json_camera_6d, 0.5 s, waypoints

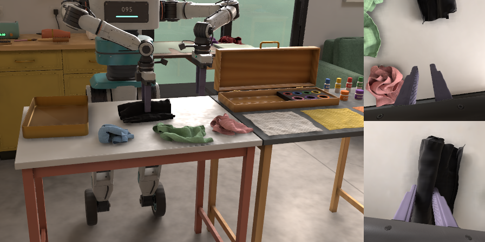R -154 -58 1807, -2 94 35, 35 33 -88, 33. L 78 -124 1774, -3 94 35, -28 -34 90, 26. Base. Camera 618, 3 -94 -35
{"right": {"position": [-0.154, -0.058, 1.807], "rotation": [0.938, -0.098, 0.333, 0.347, 0.332, -0.877], "gripper": 0.033}, "left": {"position": [0.078, -0.124, 1.774], "rotation": [-0.959, 0.075, -0.274, -0.283, -0.343, 0.896], "gripper": 0.026}, "base": [0.000, 0.000, 0.000]}

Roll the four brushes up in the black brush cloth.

{"right": {"position": [-0.153, -0.103, 1.792], "rotation": [0.938, -0.097, 0.334, 0.346, 0.335, -0.876], "gripper": 0.030}, "left": {"position": [0.078, -0.124, 1.774], "rotation": [-0.959, 0.076, -0.274, -0.283, -0.343, 0.896], "gripper": 0.026}, "base": [0.000, 0.000, 0.000]}
